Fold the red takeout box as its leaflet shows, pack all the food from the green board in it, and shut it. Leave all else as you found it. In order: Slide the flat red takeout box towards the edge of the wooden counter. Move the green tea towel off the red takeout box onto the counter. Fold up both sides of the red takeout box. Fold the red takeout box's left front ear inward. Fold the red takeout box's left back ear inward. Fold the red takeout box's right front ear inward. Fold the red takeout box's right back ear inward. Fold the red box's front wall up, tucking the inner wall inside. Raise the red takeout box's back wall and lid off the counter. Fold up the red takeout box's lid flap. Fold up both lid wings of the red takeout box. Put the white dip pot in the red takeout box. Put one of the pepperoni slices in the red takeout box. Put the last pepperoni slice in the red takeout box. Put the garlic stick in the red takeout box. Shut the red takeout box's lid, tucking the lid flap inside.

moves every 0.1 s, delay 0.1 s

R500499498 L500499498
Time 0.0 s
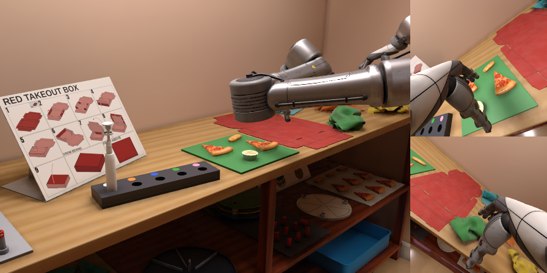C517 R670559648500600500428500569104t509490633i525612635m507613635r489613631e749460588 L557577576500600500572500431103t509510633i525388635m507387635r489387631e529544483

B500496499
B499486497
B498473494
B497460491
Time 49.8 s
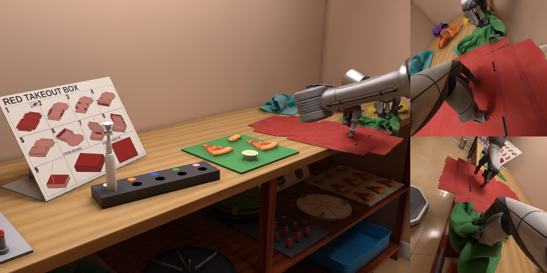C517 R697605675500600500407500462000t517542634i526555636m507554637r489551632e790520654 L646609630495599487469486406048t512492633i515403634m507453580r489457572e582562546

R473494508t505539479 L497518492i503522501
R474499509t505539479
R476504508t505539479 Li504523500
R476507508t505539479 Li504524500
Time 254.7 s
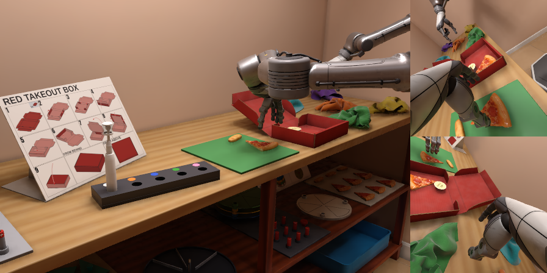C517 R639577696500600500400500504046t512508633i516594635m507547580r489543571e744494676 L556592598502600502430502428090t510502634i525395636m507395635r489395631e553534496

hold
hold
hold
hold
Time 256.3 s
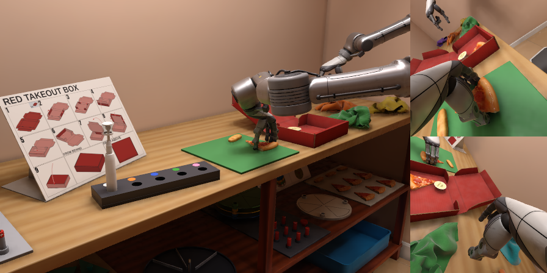C517 R639577696500600500400500504046t512508633i516594635m507547580r489543571e744493676 L555609598501600501431501427076t511495634i525402636m507403635r489403631e554544497

Lt500500501i500499500m500510500r500510500
Lt500501500m500511500r500511500
Lt500499500i500500499m500499500r500502500
Lt501492500i500504500m500498500r500497500
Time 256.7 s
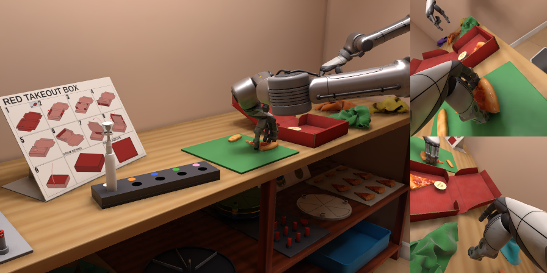C517 R639577696500600500400500504046t512508633i516594635m507547580r489543571e744493676 L555609598501600501431501427071t511495634i525403636m507413636r489416631e554544497

Lt501486500i500506500
Lt501487500i500506501m500503500
L501500499t500490499i500507500m499504499
Lt500489499i500509500m499506499r500502500
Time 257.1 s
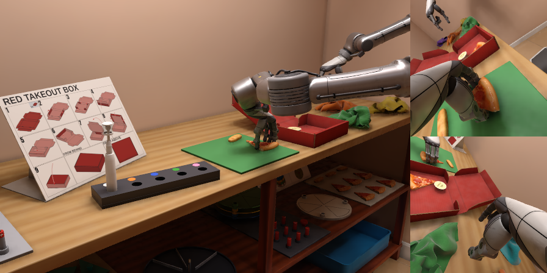C517 R639577696500600500400500504046t512508633i516594635m507547580r489543571e744493676 L555609598501600501431501427065t512490634i525405635m506411635r489412631e554544497

Lt500489499m500506499
L500501498t500488499i499508500r500503500
Lt500488499i499508500e500498502
Lt500489499
Lt500489499
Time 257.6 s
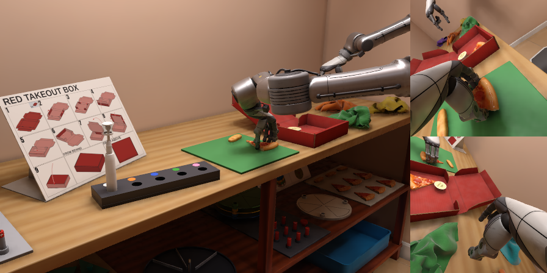C517 R639577696500600500400500504046t512508633i516594635m507547580r489543571e744493676 L555609598501600501431501427063t512489634i525407635m507412635r489415631e554543497

Lt500488500i499508500m500506500r500501500
Lt500488500
Lt500487499i500508500r500501500
Lt500487499m500505499
Lt500487499
L500498498t500488499i499507500
L501479499t500487499i499507500m500505499r500501500
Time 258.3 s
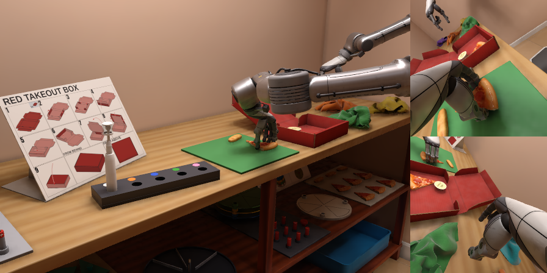C517 R639577696500600500400500504046t512508633i516594635m507547580r489543571e744493676 L555609598501600501431501427060t512488634i525409635m507414635r489416631e554543497

L501459499t500487499r500502500
L505453501500498500500t499487499i499507500
L510460506500495500500t499488499m500505499e498477503
L519474514500490500500t499488499
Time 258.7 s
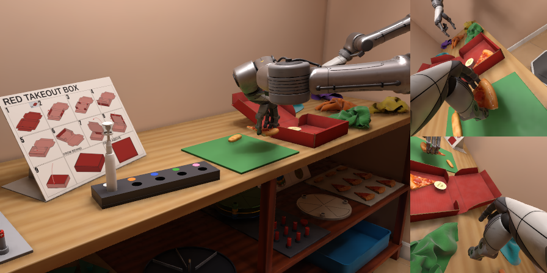C517 R639577696500600500400500504046t512508633i516594635m507547580r489543571e744494675 L557592599500600501434501425059t512487634i525409636m507414635r489418631e553533496

L527487520500485500500t499488499
L530493523500483500500t499488499m500505499
L532494523501483499500t499488499
L533494523501483500500t499489499
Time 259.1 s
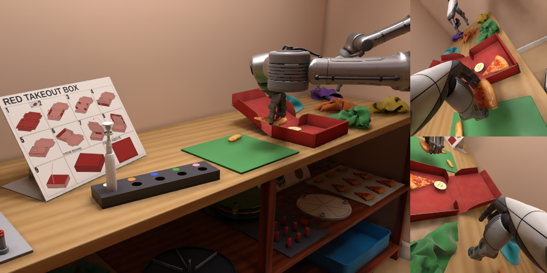C517 R639577696500600500400500504046t512508633i516594635m507547580r489543571e744494675 L569588609501600500454501411058t513486634i525409636m507415635r489418631e553529500

L533495523501482500500t498489499
L533495524501482500500t498488498i500507499m500506499
L532496524501483500500t498488498
L532496524501483500500t498488499
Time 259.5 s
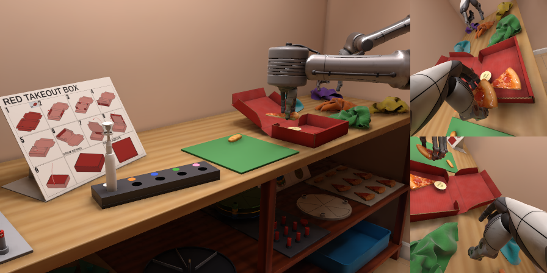C517 R639577696500600500400500504046t512508633i516594635m507547580r489543571e744494675 L583586620500600501479501402057t513486634i525410635m507415635r489418631e554529510

L532498523501482500500t498488499m500505499
L532500523501482500500t498488499i499506500
L533501523501482500500t498488499
L532501523500483500500t498488499
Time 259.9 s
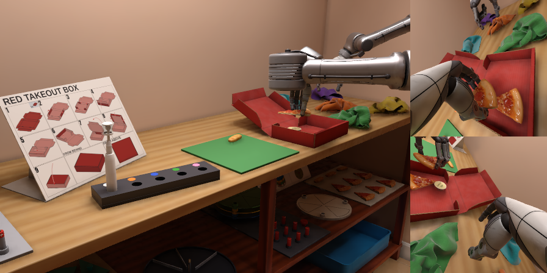C517 R639577696500600500400500504046t512508633i516594635m507547580r489543571e744494675 L597586631500600501506501400057t513486634i525410635m507416635r489418631e558535525

L532502523500483500500t498488499
L532503523501482500500t497488499
L532503523501482501500t497489499
L532502523500483501500t497489499e529504545
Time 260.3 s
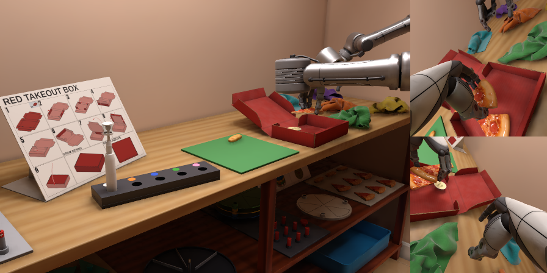C517 R639577696500600500400500504046t512508633i516594635m507547580r489543571e744494675 L611587642500600501532501405056t513486634i525411635m507416635r489418631e567539543

L531504522500484500500t497489499e530504541
L524515517500487500500t497488498e525512529
L514526510501492500500t497488498e518517518
L506518504t497489498e509511508
